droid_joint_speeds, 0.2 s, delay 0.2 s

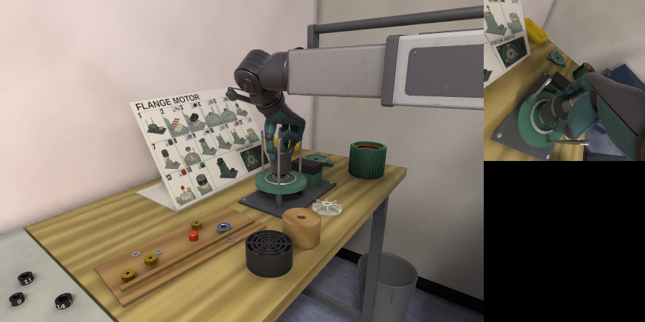R joints 4 89 144 -36 -91 93, 675 -148 954, 0 1 -100, -11 -99 -1, 46, tips 16 16 122, 23 77 123, 7 77 123, -8 29 64, -17 31 56. Torso joints 667. Base. Camera 296 501 1194, 58 -74 -33, -80 -60 -4

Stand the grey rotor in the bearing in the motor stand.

[0.00, -0.04, 0.003, 0.00, 0.04, 0.02, 0.67, 0.000, 0.000, 0.000, 0.000, 0.000, 0.000, 0.000, 0.000, 0.000, 0.000, 0.000, 0.000, 0.000, 0.000, 0.000, -0.001, 0.000, 0.000, 0.00]
